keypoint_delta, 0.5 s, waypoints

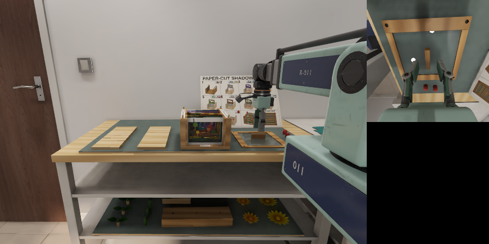R 323 241 819, 0 100 0, 2 0 100, 43. Base. Camera 1108, 0 25 97, 100 1 0

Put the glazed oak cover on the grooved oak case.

R500536499 B500500500
